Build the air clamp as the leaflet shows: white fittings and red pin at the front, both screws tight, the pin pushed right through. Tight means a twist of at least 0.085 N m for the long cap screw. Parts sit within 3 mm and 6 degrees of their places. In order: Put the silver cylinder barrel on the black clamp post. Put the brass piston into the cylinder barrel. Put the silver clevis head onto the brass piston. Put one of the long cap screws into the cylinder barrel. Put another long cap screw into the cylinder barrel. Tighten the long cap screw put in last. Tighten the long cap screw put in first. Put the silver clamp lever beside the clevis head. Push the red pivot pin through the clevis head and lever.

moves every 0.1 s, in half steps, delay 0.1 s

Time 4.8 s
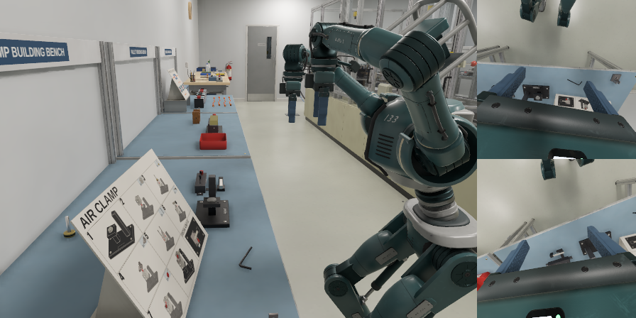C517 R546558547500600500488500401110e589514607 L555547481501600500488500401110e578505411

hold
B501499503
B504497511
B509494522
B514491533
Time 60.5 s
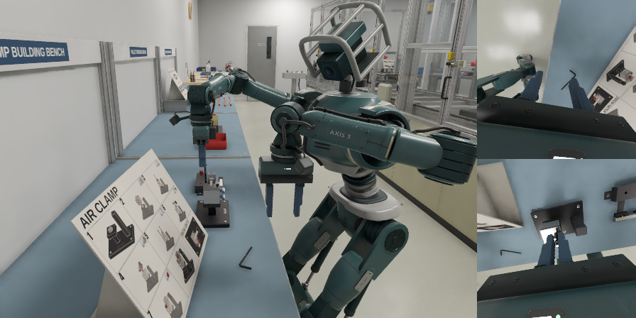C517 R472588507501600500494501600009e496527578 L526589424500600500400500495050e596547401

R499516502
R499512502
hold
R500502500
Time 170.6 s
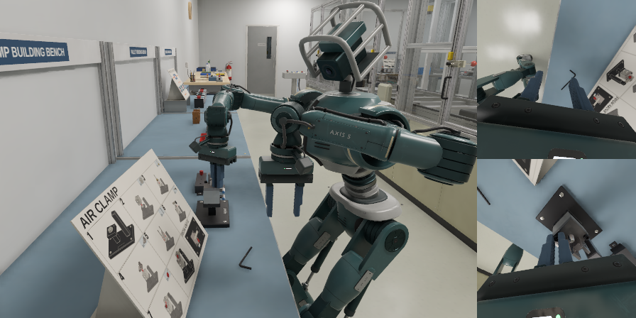C517 R484602498500600500421500562009e492541573 L526589424500600500400500495050e596547401

R500500500500622500500
R501500498500620500500
R501500498500620500500
R501500498500620500500
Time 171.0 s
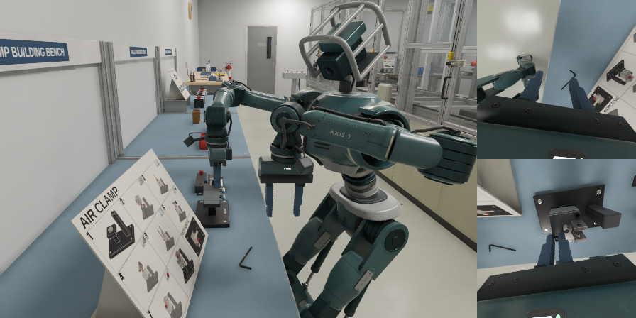C517 R484602498500600500497500600009e493538572 L526589424500600500400500495050e596547401

R501500498500622500500
R501500498500622500500
R498500499500622500500
R498500499500612500500
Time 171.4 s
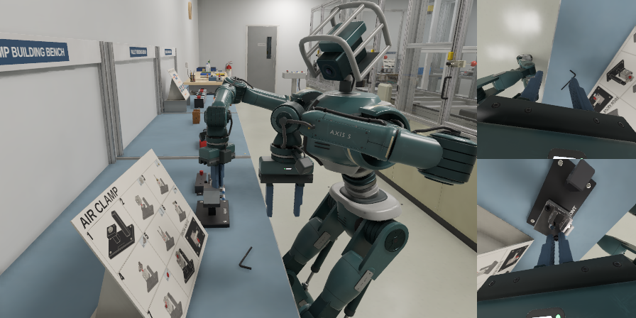C517 R484602498500600501575500566009e495534571 L526589424500600500400500495050e596547401

R498500499500572500500
hold
hold
R499500502
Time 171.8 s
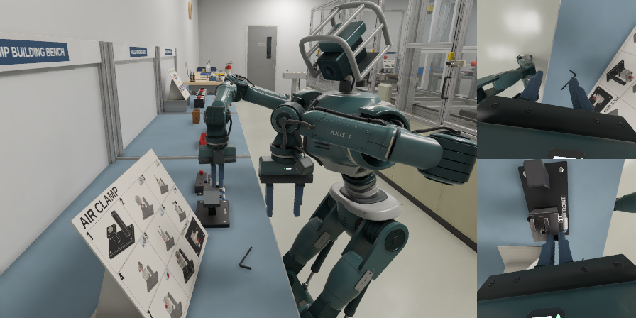C517 R484602498500600501598499519009e495532571 L526589424500600500400500495050e596547401

R499500502499502502515
hold
R499500502500500500500
hold
hold
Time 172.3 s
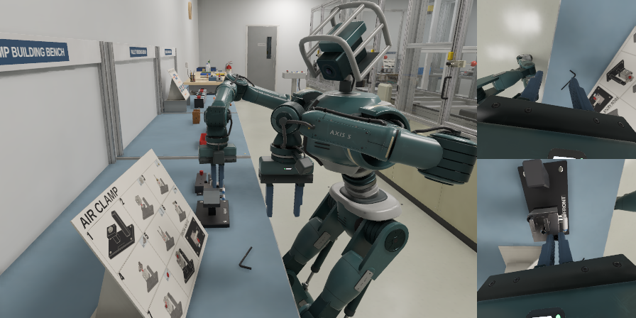C517 R484602498500600500598500518009e495532571 L526589424500600500400500495050e596547401

hold
hold
hold
R501498498
